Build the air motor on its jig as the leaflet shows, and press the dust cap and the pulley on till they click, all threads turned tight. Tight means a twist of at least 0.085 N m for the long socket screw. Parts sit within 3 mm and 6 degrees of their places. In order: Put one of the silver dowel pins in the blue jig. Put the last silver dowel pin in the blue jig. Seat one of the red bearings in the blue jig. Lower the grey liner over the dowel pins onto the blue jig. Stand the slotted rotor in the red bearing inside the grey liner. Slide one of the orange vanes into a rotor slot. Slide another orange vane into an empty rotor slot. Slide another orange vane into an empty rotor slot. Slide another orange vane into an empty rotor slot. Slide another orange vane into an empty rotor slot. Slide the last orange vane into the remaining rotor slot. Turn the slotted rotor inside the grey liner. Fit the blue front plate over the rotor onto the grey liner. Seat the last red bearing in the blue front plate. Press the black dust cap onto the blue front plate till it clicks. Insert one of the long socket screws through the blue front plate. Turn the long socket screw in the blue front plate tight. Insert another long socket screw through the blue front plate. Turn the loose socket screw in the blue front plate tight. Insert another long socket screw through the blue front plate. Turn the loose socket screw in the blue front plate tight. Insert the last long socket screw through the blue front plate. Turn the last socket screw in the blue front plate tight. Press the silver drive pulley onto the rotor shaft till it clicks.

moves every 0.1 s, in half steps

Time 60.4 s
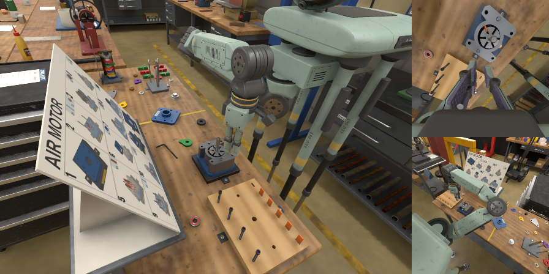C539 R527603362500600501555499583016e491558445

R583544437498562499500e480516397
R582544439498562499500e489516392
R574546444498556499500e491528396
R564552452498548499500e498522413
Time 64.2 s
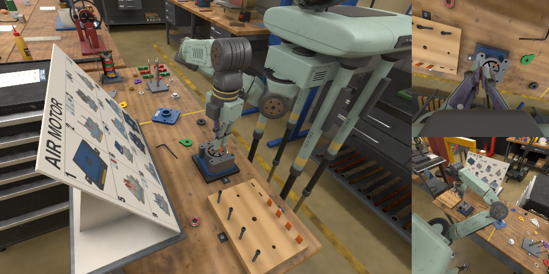C539 R513599366501600500429501571003e487568447

R467520519501442503500e506506532
R482534509501468503500e497518519
R492532503500486500500e494520508
R497520501
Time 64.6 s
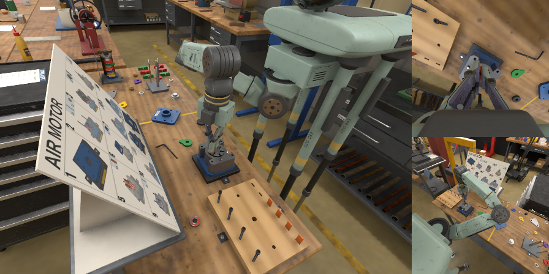C539 R509605368500600500416500555003e487570452

R500508500
hold
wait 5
R504502505
R508504511500502500500
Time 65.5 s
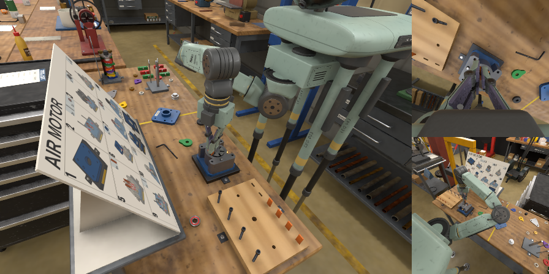C539 R510606369500600500416500555003e487571452

R508506511
R505508507500502500500
R503510504
R502510501
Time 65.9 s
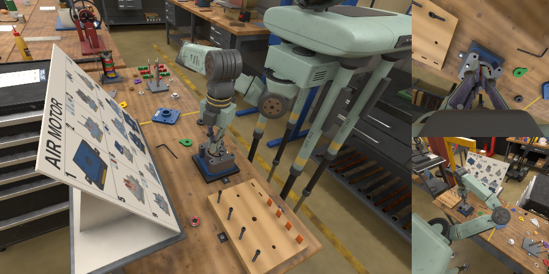C539 R511607370500600500417500556003e487571454

hold
R500502500
hold
hold
R500508500e504492505
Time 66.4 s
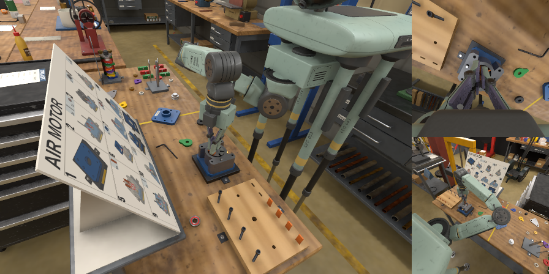C539 R511608370500600500417500556003e487572454

R500516500e509484509
R500524500e511480513
R500528500499500502500e508490511
R500524500
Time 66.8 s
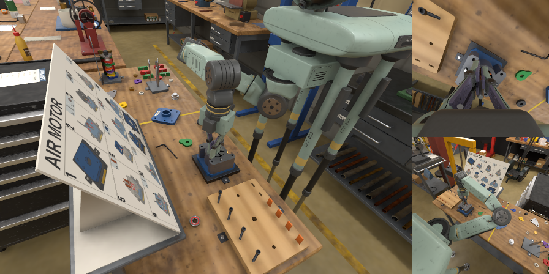C539 R511613370499600500417499556003e489569456

R500516500500500500500
hold
hold
hold
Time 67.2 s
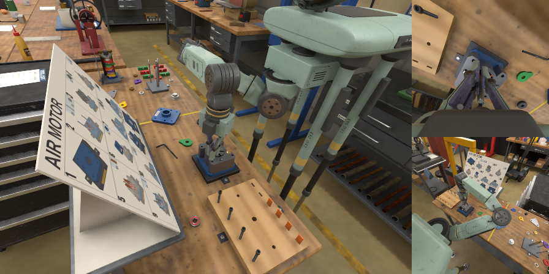C539 R511615370500600500417500556003e489570456

R500500500500500500510
hold
hold
hold
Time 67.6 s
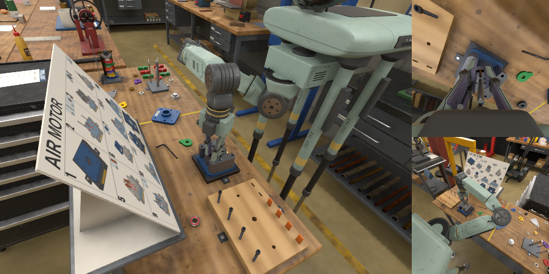C539 R511615370500600500417500556016e489570456

R500492500
R501476498500502500500
R516468483498516499500
R540470458500540500500
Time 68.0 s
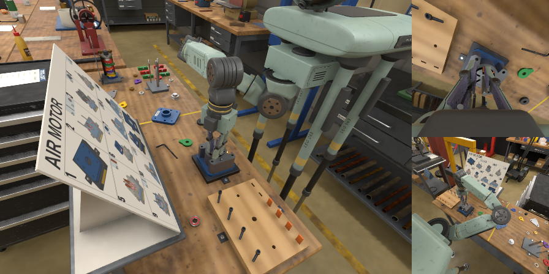C539 R513610368500600500422500562016e489567455

R559480434500562500500e499456420
R571494420500576500500e490480393
R576506416498582499500e488498385
R580508411498586499500e495500376
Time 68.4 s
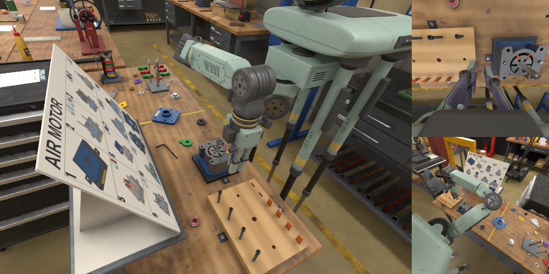C539 R526609354500600500459500591016e488561435

R580508413498586499500e504502376
R580510413498586499500e511508375
R580510411498586499500e520512375
R578508412498584499500e531510381
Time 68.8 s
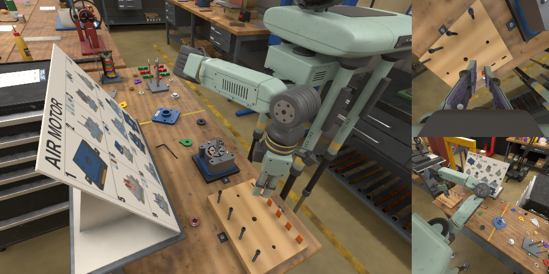C539 R545611333500600501527499596016e491562408

R579508413498586499500e538508389
R577508414497584501500e544516390
R577512414498584499500e553508399
R574516415498582499500e556512405
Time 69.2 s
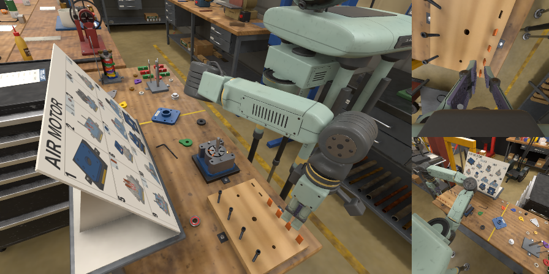C539 R561613315500600501577499564016e501563385

R556528437497562501500e540526428
R532548465497534501500
R508554489498512499500
R501542498
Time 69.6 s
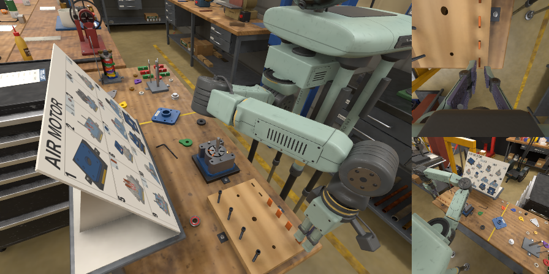C539 R567622309500600501589500545016e506568374

R497524501
hold
hold
R500500500
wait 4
R500500500500500500484
hold
hold
hold
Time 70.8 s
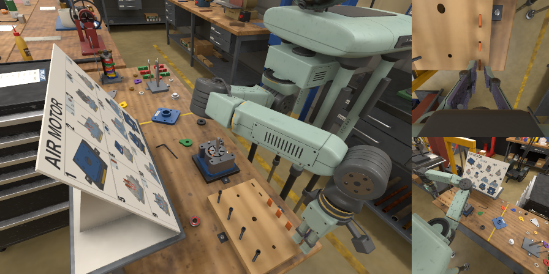C539 R567624309500600500589500546016e505570374

hold
hold
hold
hold
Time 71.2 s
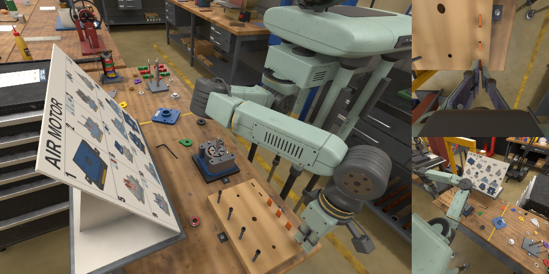C539 R567624309500600500589500546004e505570374

hold
hold
hold
hold
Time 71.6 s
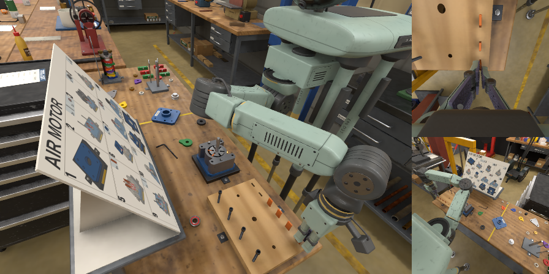C539 R567624309500600500589500546003e505570374

R500492500
R500478500
R498460504
R493444510
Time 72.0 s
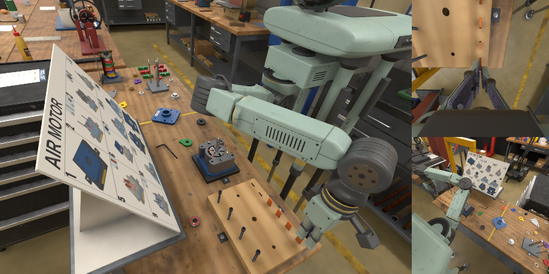C539 R566619309500600500589500546003e506568375

R477442531
R453454559
R436468579
R429476589
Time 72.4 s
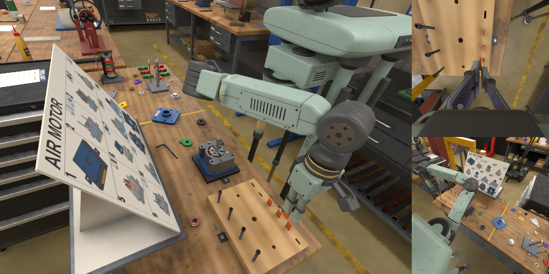C539 R556609322500600499589501546003e499564387

R428478591
R429480589e453512598
R428480591e460516599
R428480591e467516602
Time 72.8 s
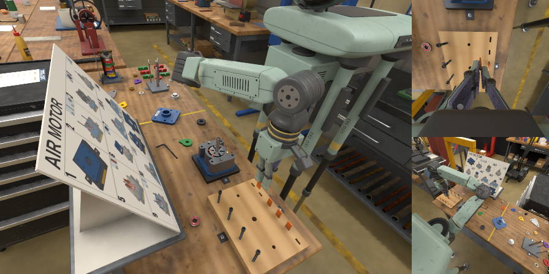C539 R541604340500600499589500546003e489565408

R427478593e472520605
R428478591e484504616
R429480587e499492619
R431480588e506496618
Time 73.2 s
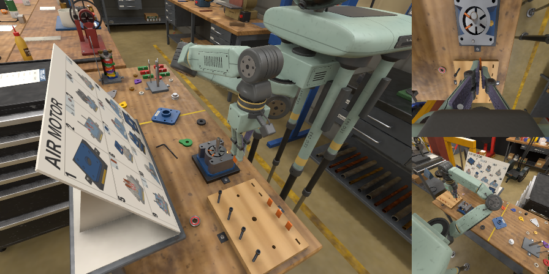C539 R528600357500600499589500546003e486567432

R445496571e511496600
R462522546e509500573
R480536526e505508543
R493534510
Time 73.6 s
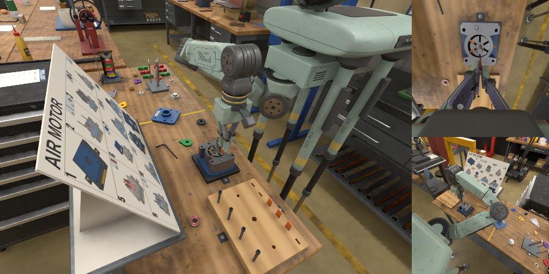C539 R520604368500600500589500546003e487568448

R497520501
hold
R500502500
hold
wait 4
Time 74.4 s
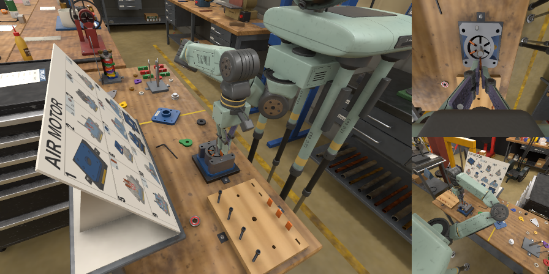C539 R519606368500600500589500546003e487569449

R497502505
R494504511501498498500
R494506511502496496500e502502513
R495508509e506494514
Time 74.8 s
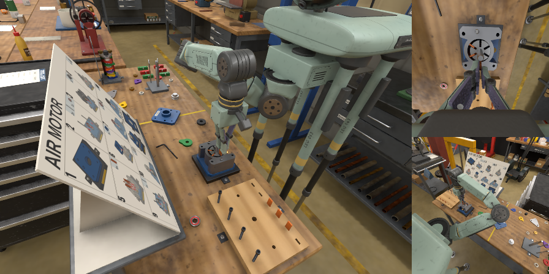C539 R519607370501600501588498547003e487570450

R497510505e510484515
R499510502e511482510
Re506488505
hold
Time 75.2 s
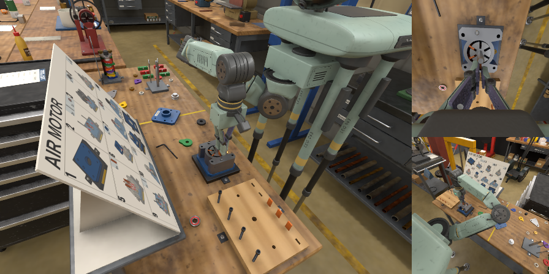C539 R518608370501600501588498547003e489567453

hold
R500510500
R500520500
R500524500
R500520500
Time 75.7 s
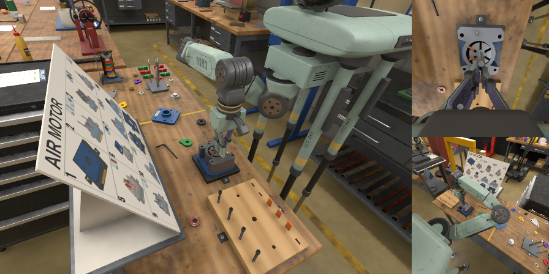C539 R518611370502600501588498547003e488568453

hold
hold
R500500500
hold
R500500500500498500510
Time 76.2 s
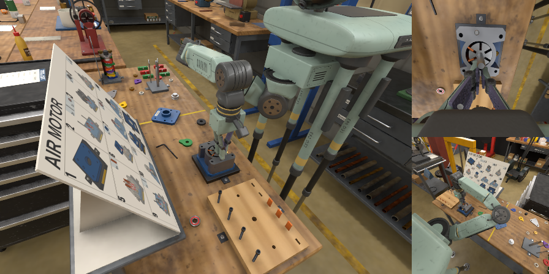C539 R518613370501600501588498547003e488569453

hold
hold
hold
R500498500
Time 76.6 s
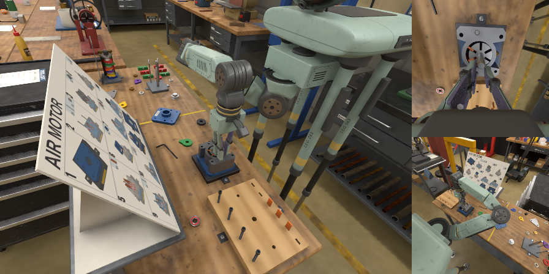C539 R518613370501600501588498548016e488569453

R500486500499500502500
R505472494498502504500
R527470474
R554480449
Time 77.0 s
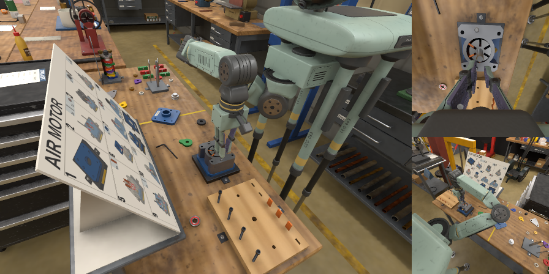C539 R520608368500600500588500547016e489566450

R572498432
R581512423500502500500e492492383
R581520423e494502377
R583522419498502499500e500512371
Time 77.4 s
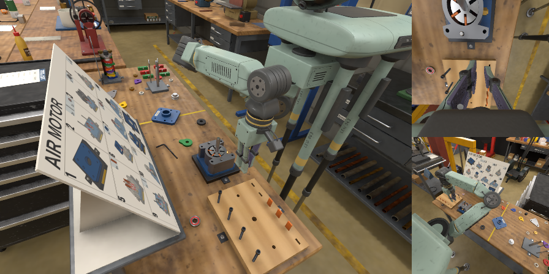C539 R536610353500600501588500547016e488562428

R581524423e509514376
R574532433498502499500e515514393
R546546456e509514435
R519554481
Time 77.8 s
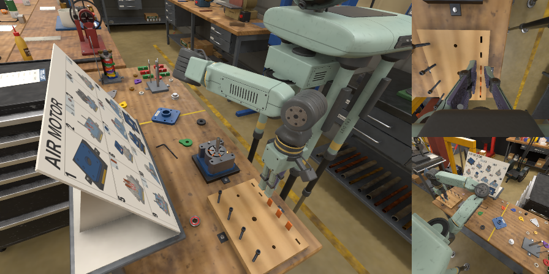C539 R551616340500600501589500545016e490564406

R504546497
R500532500
R500514500
hold
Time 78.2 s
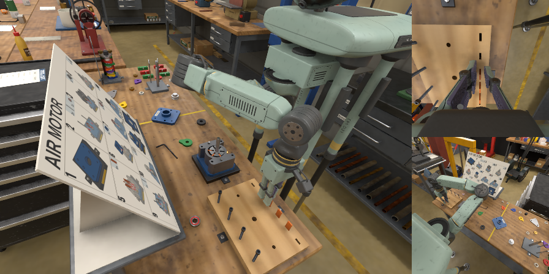C539 R551623339500600500589500545016e489566405

hold
hold
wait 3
R500500500500500500484
hold
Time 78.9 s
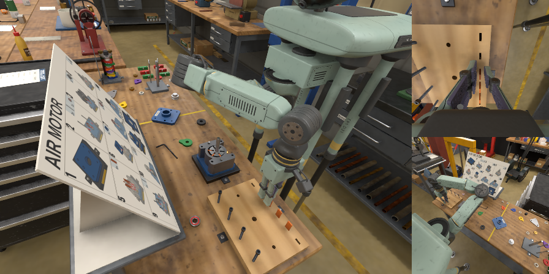C539 R551623339500600500589500545013e489566405

hold
hold
hold
hold
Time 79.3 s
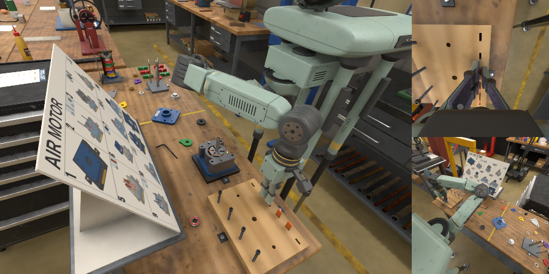C539 R551623339500600500589500545003e489566405

hold
hold
R500492500
R500478500
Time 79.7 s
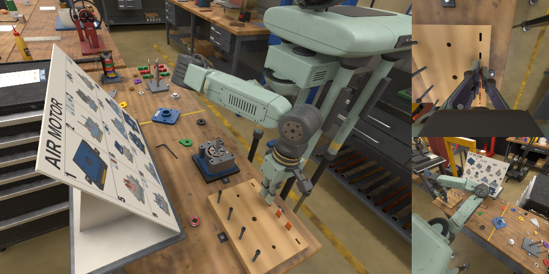C539 R551622339500600500589500545003e489566405

R500458500
R499440502
R490424511
R477412526
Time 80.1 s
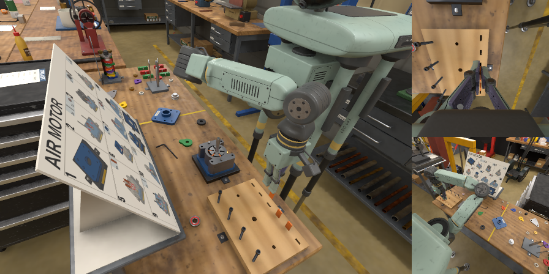C539 R550609341500600500589500546003e491562407

R459420548
R440442568
R427460584
R422470588
